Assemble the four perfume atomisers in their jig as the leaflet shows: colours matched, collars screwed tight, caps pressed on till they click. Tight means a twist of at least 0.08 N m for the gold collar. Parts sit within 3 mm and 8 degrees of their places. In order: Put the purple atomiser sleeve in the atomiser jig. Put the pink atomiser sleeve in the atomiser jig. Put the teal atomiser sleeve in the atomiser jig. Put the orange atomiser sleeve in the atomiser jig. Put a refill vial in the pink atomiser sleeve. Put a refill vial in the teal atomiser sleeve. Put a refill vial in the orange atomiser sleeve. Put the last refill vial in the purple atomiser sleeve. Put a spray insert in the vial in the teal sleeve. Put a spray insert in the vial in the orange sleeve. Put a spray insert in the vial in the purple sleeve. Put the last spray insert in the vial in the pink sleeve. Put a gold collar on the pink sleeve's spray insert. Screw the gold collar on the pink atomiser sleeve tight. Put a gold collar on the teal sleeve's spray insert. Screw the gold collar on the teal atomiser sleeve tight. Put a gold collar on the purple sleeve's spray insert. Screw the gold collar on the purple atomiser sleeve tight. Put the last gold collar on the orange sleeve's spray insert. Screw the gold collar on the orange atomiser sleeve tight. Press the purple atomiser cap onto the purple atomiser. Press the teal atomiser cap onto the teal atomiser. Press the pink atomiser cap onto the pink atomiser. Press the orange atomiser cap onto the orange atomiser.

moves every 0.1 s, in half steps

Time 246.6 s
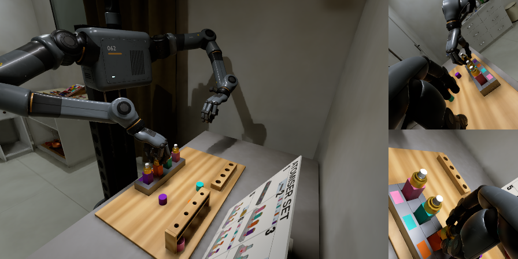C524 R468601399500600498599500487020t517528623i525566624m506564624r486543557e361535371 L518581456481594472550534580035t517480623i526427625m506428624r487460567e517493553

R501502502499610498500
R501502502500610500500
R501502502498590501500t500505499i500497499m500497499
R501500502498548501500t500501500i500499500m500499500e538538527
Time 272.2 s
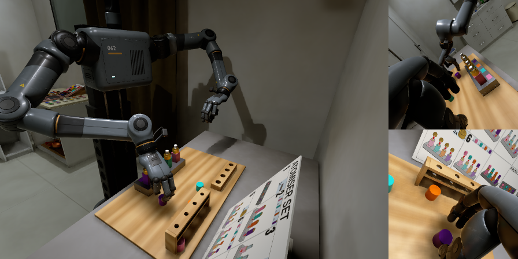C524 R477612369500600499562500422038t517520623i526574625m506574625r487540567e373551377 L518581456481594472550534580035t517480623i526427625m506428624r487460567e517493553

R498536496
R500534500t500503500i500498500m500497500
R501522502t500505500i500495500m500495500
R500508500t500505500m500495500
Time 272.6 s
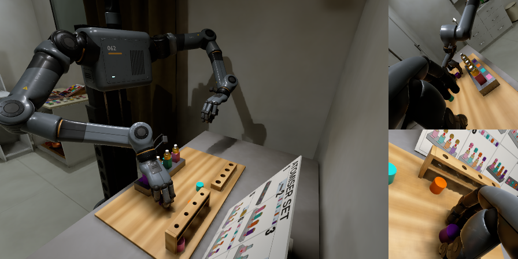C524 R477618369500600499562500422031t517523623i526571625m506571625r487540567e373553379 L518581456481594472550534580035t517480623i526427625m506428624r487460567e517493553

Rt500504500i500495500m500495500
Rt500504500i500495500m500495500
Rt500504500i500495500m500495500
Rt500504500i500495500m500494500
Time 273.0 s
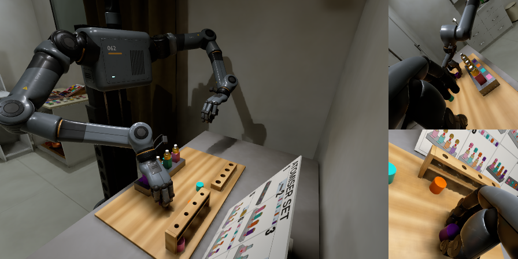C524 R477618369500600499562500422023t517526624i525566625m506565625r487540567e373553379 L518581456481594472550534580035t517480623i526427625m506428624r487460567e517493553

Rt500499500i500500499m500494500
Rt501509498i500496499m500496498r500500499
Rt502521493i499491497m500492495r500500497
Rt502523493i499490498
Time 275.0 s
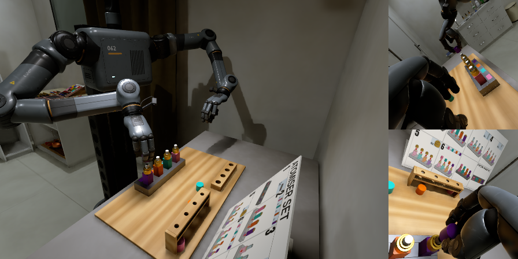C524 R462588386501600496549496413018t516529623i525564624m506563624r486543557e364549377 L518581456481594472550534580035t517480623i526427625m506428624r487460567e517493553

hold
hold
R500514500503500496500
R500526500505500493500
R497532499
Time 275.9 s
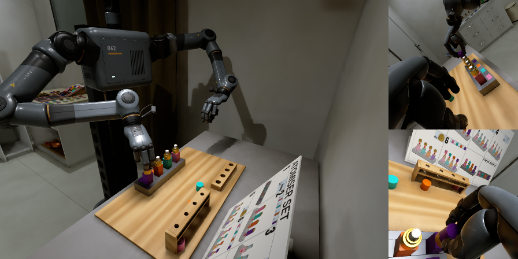C524 R462596386505600499549496413018t516529623i525564624m506563624r486543557e361550380 L518581456481594472550534580035t517480623i526427625m506428624r487460567e517493553

R498520501
hold
hold
R498508501
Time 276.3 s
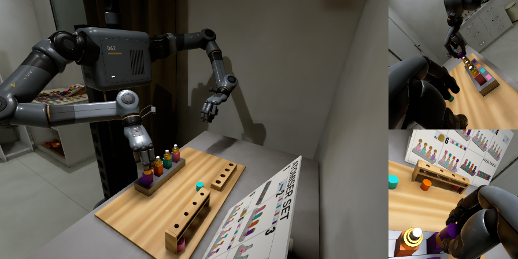C524 R462596386505600498549496413018t516529623i525564624m506563624r486543557e361551380 L518580457481594472550534580035t517480623i526427625m506428624r487460567e517493553

R498500501e500494496
R499494498
R500490500
R500490500
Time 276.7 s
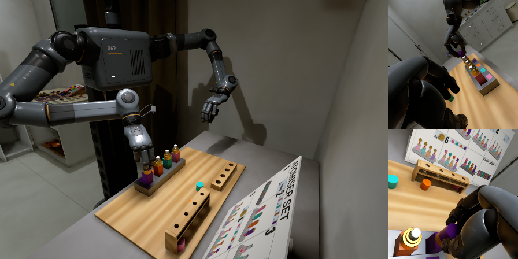C524 R462595386504600499549497413018t516529623i525564624m506563624r486543557e362550379 L518581456481594472550534580035t517480623i526427625m506428624r487460567e517493553

hold
hold
R500498500
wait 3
R500498500
hold
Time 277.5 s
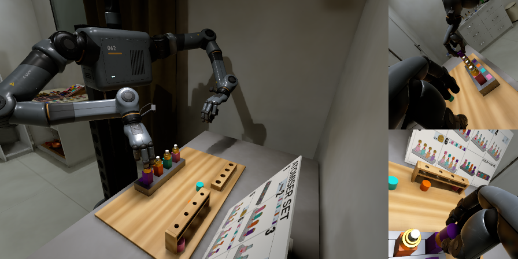C524 R462595386504600499548497413018t516529623i525564624m506563624r486543557e362550379 L518581456481594472550534580035t517480623i526427625m506428624r487460567e517493553

hold
hold
R498504501
R498510501t504520494i499489497m500491497
Rt501507498i500496499m500497499
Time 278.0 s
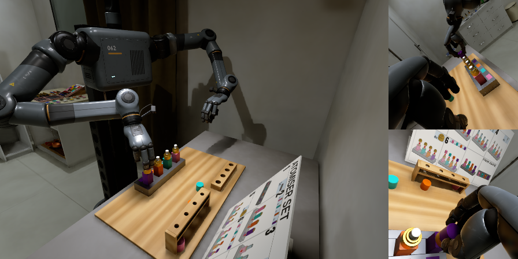C524 R462596386504600499549497413018t517529623i525564624m506563624r486543557e361550379 L518581456481594472550534580035t517480623i526427625m506428624r487460567e517493553

Rt500499500i500501500m500501500
Rt499499500
Rt500499500i500502500m500502500
Rt500498500i500502500m500502500
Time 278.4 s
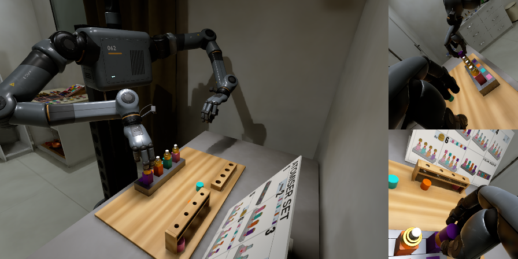C524 R462596386504600499549497413023t516526623i525567625m506566625r486543557e361550379 L518581456481594472550534580035t517480623i526427625m506428624r487460567e517493553

Rt500495500i501506500m500506500r500499502
Rt500494500i501507500m500507500r500499505
Ri500504500r500499505
Rr500499506
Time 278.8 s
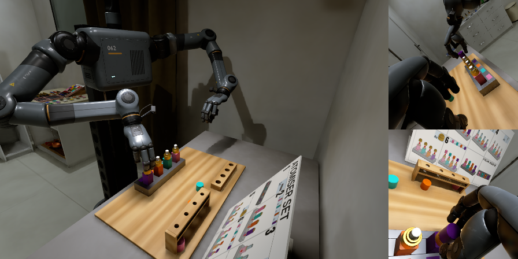C524 R462596386504600499549497413035t516521623i526573625m506573625r487541561e361550379 L518581456481594472550534580035t517480623i526427625m506428624r487460567e517493553

Rr500499505
Rr500499504
R500498500
R500482500r500500501
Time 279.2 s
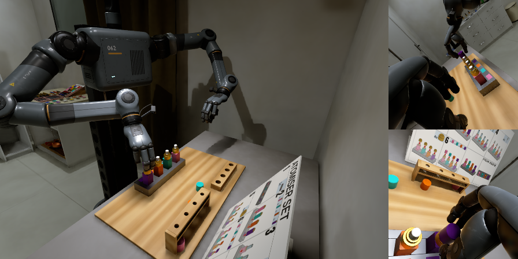C524 R462596386504600499549497413036t516520623i526572625m506573625r487540566e361550379 L518581456481594472550534580035t517480623i526427625m506428624r487460567e517493553

R503464501
R513462500
R530470497i500501500m500501500
R558488498
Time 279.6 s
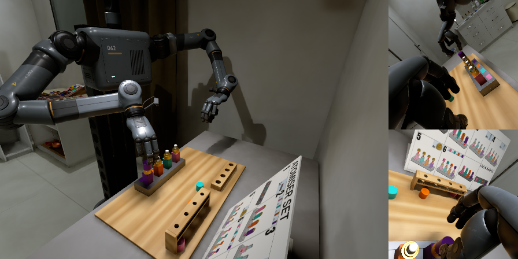C524 R466588386504600499548497413036t516520623i526573625m506573625r487540566e365550378 L518580456481594472550534580035t517480623i526427625m506428624r487460567e517493553

R581508499501502502500e588518498
R596524500500502504500
R601536502
R599544503501500502500
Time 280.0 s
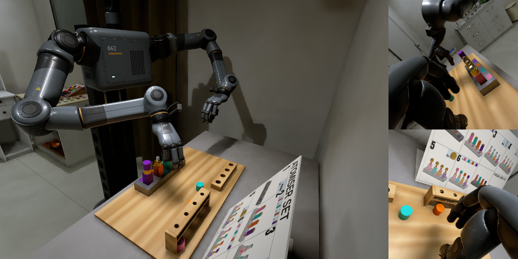C524 R487594386501600499548498412037t516520623i526573625m506574625r487540566e386554379 L518581456481594472550534580035t517480623i526427625m506428624r487460567e517493553

R595550503501500502500
R590554503
R582556503498500501500
R557550505e554500523
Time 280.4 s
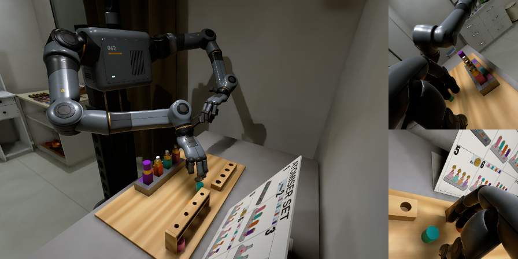C524 R506606386499600499547499412037t516520623i526573625m506574625r487540566e405556386 L518581456481594472550534580035t517480623i526427625m506428624r487460567e517493553

R532540505
R511522503
hold
R497502499
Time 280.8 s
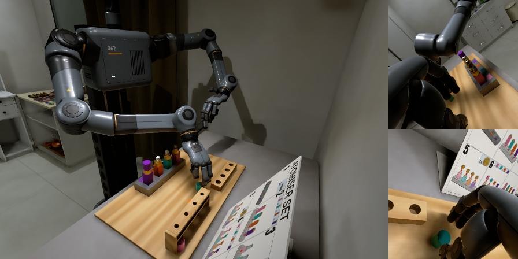C524 R509610387500600498548499412037t516520623i526573625m506574625r487540566e409556388 L518581456481594472550534580035t517480623i526427625m506428624r487460567e517493553

hold
hold
hold
R499514498
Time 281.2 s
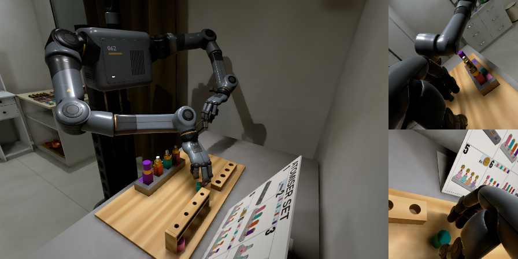C524 R509610387500600498548499412037t516520623i526573625m506574625r487540566e408556388 L518581456481594472550534580035t517480623i526427625m506428624r487460567e517493553

R501530497
R499536498
R500534500t500503500i500497500m500497500
R500522500t500505500i500495500m500494500
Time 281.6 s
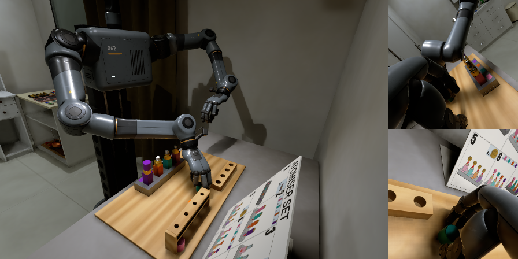C524 R509618386500600499548499412034t516522623i526572625m506572625r487540566e409558390 L518581456481594472550534580035t517480623i526427625m506428624r487460567e517493553

hold
Rt500504500i500495500m500494500
R500500500501500502500t500503500i500495500m500494500
Rt500503500i500495500m500494500
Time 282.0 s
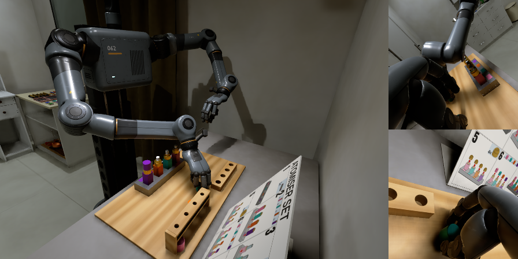C524 R509618386499600499548499412023t516526623i525566625m506565625r487540566e409558390 L518581456481594472550534580035t517480623i526427625m506428624r487460567e517493553

R500500500t500504500i500495500m500494500
Rt501504499i500498499m500497498
Rt502515496i500494498m500493497r500500498
Rt503525491i499489496m500489494r500500497
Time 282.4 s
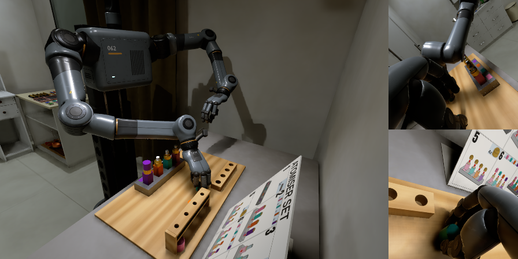C524 R509618386499600499548500412019t517527623i525564624m506563625r487540565e409558390 L518581456481594472550534580035t517480623i526427625m506428624r487460567e517493553

Rt503528490i499487496m500488494
Ri499486495m500486494r500500497
Rt502526491r500500497
hold
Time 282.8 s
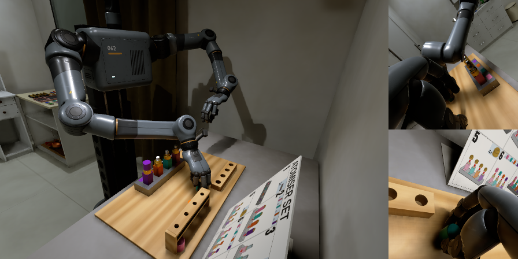C524 R509618386499600499548500412018t517528623i525564624m506562624r487540561e409558390 L518581456481594472550534580035t517480623i526427625m506428624r487460567e517493553

R498496501r500500497
R495482503
R489468506
R470450521499500498500r500501498e476494481
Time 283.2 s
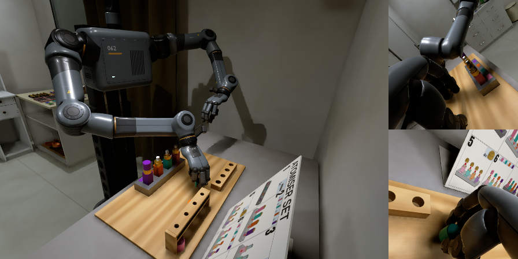C524 R507613387499600499548499412018t517529623i525564624m506562624r487540559e408558389 L518581456481594472550534580035t517480623i526427625m506428624r487460567e517493553

R451438536
R438430545497498499500
R431424549r500501499
R426426552
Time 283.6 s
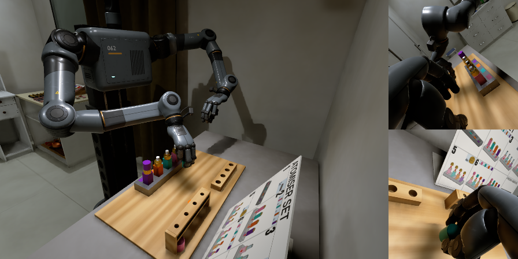C524 R493597398501600497548497413018t517529623i525564624m506562624r487542557e398558385 L518581456481594472550534580035t517480623i526427625m506428624r487460567e517493553

R427432554498500501500e467502493
R428442553e472500495
R434456547498500501500e477504499
R453484535
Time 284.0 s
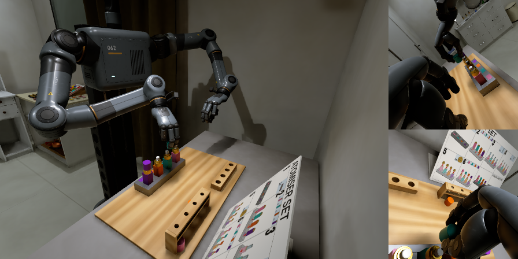C524 R479586408502600496549496413018t517529623i525564624m506562624r487542557e391559384 L518581456481594472550534580035t517480623i526427625m506428624r487460567e517493553

R472506520
R487510509
hold
hold
hold
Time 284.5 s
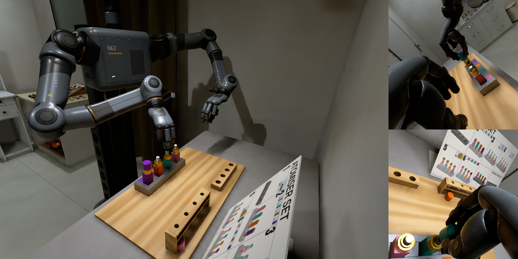C524 R476588410501600496548496413018t517529623i525564624m506562624r487542557e389560385 L518581456481594472550534580035t517480623i526427625m506428624r487460567e517493553

R502514499501500502500
R502528499
R500534500503500501500
R499532498
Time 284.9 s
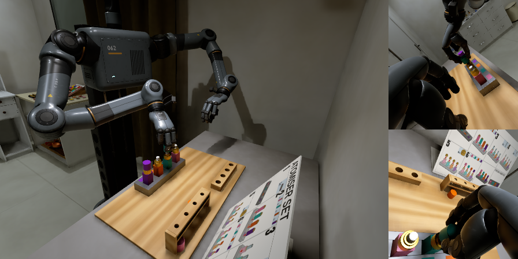C524 R476593410500600497548498413018t517529623i525564624m506562624r487542557e388561386 L518581456481594472550534580035t517480623i526427625m506428624r487460567e517493553

R500526500
R498520501
R500516500
R500518500
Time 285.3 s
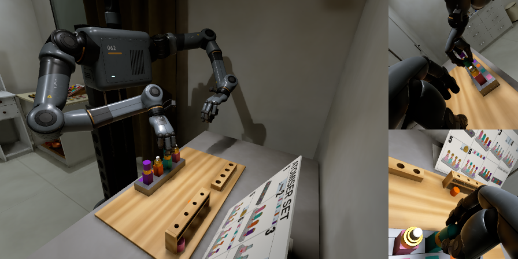C524 R476596410501600497548497413018t516529623i525563624m506562624r487542557e387561386 L518580457481594472550534580035t517480623i526427625m506428624r487460567e517493553

R500518500
R498516501
R498508501
R500500500e503496494
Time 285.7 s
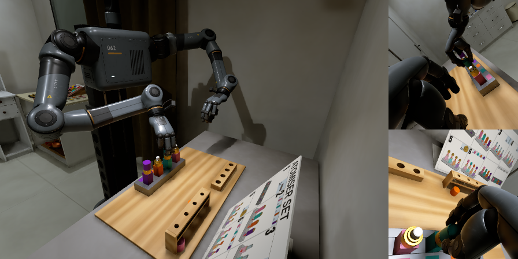C524 R476596410501600497548497412018t516528623i525563624m506562624r487542557e387562387 L518581457481594472550534580035t517480623i526427625m506428624r487460567e517493553

R500494500
R500488500
hold
hold
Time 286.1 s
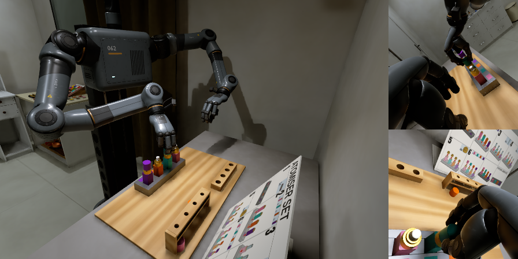C524 R476595410500600498548498413018t516528623i525563624m506562624r487542557e388561386 L518581456481594472550534580035t517480623i526427625m506428624r487460567e517493553

R498498501
hold
hold
R500506500
R500510500t502521493i499490497m500490496
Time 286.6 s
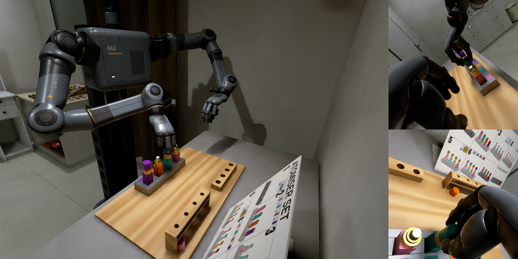C524 R476596410500600498548498413018t516528623i525563624m506562624r487542557e388561386 L518581456481594472550534580035t517480623i526427625m506428624r487460567e517493553

Rt501507498i500497499m500497499
Rt500499500i500501500m500501500
Rt500499500i500501500m500501500
Rt500498500i500501500m500502500
Rt500498500i500502500m500502500
Rt500495500i501506500m500507500r500499501
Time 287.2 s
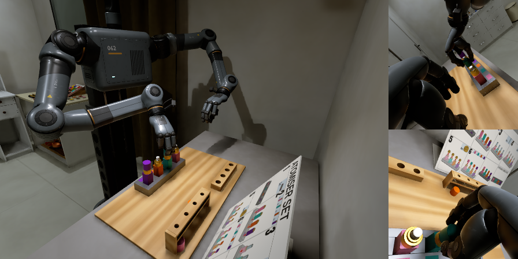C524 R476596410500600498548498413025t516525623i525567624m506566625r487542557e388561386 L518581456481594472550534580035t517480623i526427625m506428624r487460567e517493553

Rt500495500i501507500m500508500r500499505
Ri500505500m500506500r500499505
Rr500499506
Rr500499505
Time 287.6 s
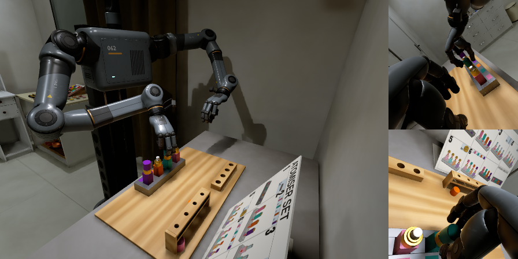C524 R476596410500600498548498413036t516521623i526573624m506573625r487540563e388561386 L518581456481594472550534580035t517480623i526427625m506428624r487460567e517493553

hold
R499498498r500500502
R499486498r500500501
R500474500
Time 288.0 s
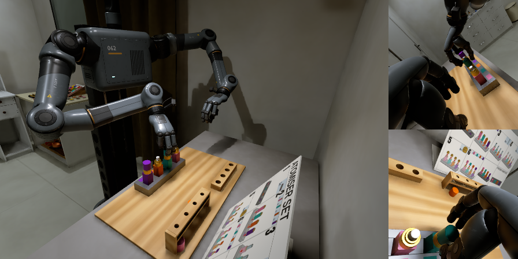C524 R476595410500600498548498412036t516520623i526573624m506573625r487540566e388561386 L518581456481594472550534580035t517480623i526427625m506428624r487460567e517493553

R501474502
R500482500
R500490500
hold
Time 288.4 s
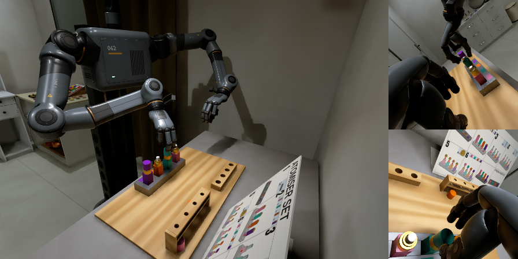C524 R476590410500600498548498412036t516520623i526573624m506573625r487540566e389561386 L518581456481594472550534580035t517480623i526427625m506428624r487460567e517493553

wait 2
Rt501499501i500502501
Rt500492502i501510502m500505501r500499505
Rt500481502i502519502m500516502r500502526
Rt500473499i503528499m500524501r498529550
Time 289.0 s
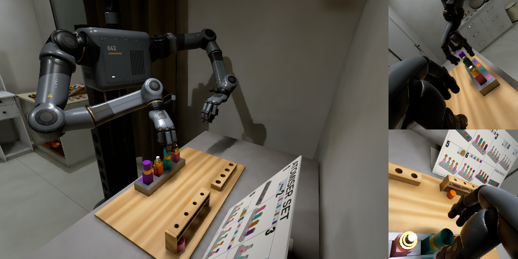C524 R476590410500600498548498413062t516507626i527588627m506583627r487539584e389561386 L518581456481594472550534580035t517480623i526427625m506428624r487460567e517493553

Rt501476497i502520498m500526499r496557548
Ri501513497m500519498r495556527
Rt500493498r497536505
Rt500497499r498516498
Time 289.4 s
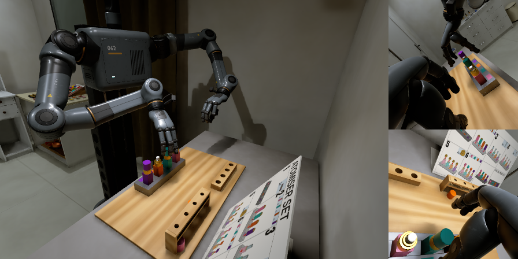C524 R476590410500600498548498413096t517488622i529605624m506606625r483599623e389561386 L518581456481594472550534580035t517480623i526427625m506428624r487460567e517493553

Rr499510498
R503496489501498502500t500505502i499494501m500495500r500497499
R509490470505494504500t500511502i499489501m500489500r501489500
R518490440509488509500i499489501m500489500r501489500e489472472
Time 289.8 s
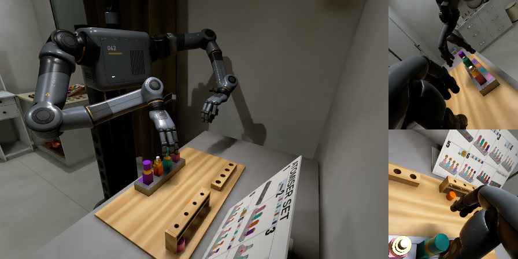C524 R478589406498600500551501414086t517495624i528596626m506599625r483596621e388560384 L518581457481594472550534580035t517480623i526427625m506428624r487460567e517493553

R527494412512482514500t500511500i499492499m500489500r500496500e488460461
R533498393515478515500t500502500i500503499m500500499r500499500e491456462
R535502388517476514500t500511501i500497501m500497500r500497500e498458467
R535506385518476516500t500502500i500496500m500496500r500496500
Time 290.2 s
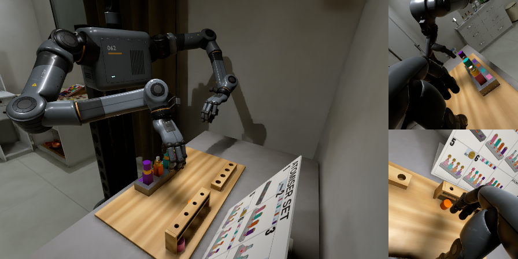C524 R484590383485598510564518425072t517504624i528593626m506593625r483592621e387551377 L518581456481594472550534580035t517480623i526427625m506428624r487460567e517493553

R535508385518476516500t500502499i500497499
R535510385518476516500t500499499i500499499
R537512384516476516500t500504500i500499500m500498500
R536516390515478515500t500501500m500499500
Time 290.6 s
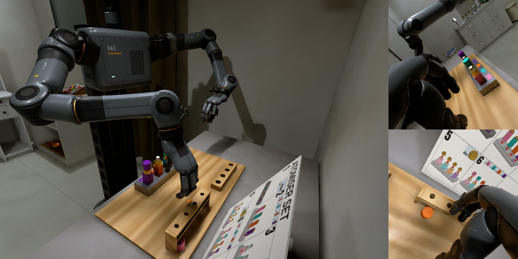C524 R491592358469593520572537441067t517506624i527589625m506589625r484590621e396542373 L518581456481594472550534580035t517480623i526427625m506428624r487460567e517493553

R534520395514478513500t500499500i500499500
R529522411511482512500t500498500
R520520437507486508500m500501500
R512516464505492504500
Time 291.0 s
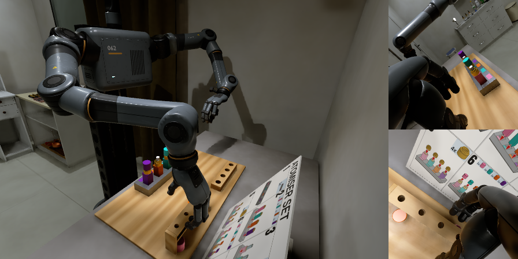C524 R496596341459588524575548454068t517504624i527589625m506589625r484590621e413535375 L519581456481594472550534580035t517480623i526427625m506428624r487460567e517493553

R503510485501496502500
hold
hold
R500500500
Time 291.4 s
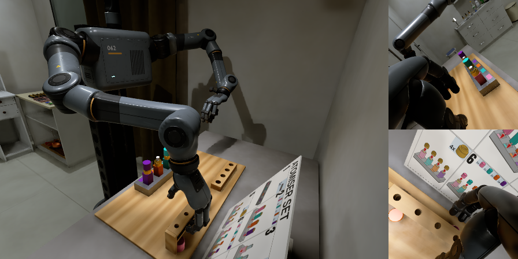C524 R496597340458588523575548455068t517504624i527589625m506589625r484590621e416534376 L518581456481594472550534580035t517480623i526427625m506428624r487460567e517493553

R500510500
R500528500
R500544500
R500554500
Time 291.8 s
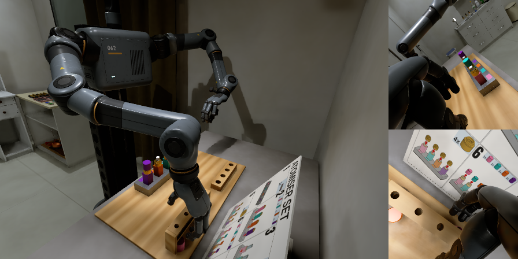C524 R496604339458588523575548455068t517504624i527589625m506589625r484590621e418536378 L518581456481594472550534580035t517480623i526427625m506428624r487460567e517493553

R500556500
R500554500
R498540501i500499500r500497500
R496520502499500503500t500506500i500496500m500498500
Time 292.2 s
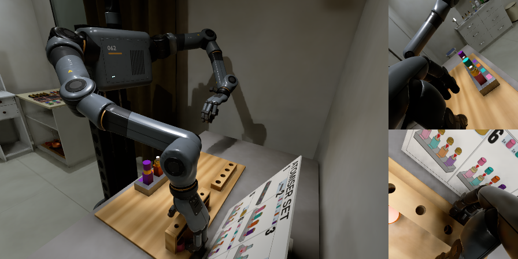C524 R496614340457587523575548455068t517505624i527588625m506589625r484588621e422539382 L518581456481594472550534580035t517480623i526427625m506428624r487460567e517493553

R496506502t500501500i500498500r500499500
R497500504502500504500t500504500i500496500m500495500r500496500
R495502503t500504500i500495500m500495500r500496500
R495502503502500504500m500495500r500496500
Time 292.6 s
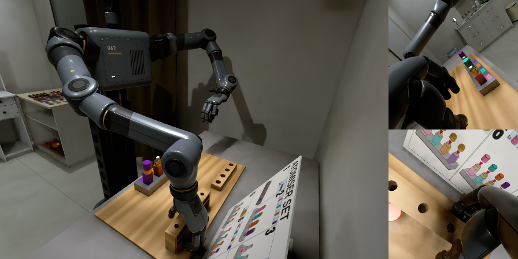C524 R495615340455586524574551456057t517510624i527583625m506584625r484584621e423538383 L518581456481594472550534580035t517480623i526427625m506428624r487460567e517493553

R494502501503500505500t500504500i500495500m500495500r500495500
R495502503503500505500t500504500i500496500m500495500r500495500
R495502503503500505500t500504500i500495500m500495500r500495500
R496502505t500504500m500495500r500495500
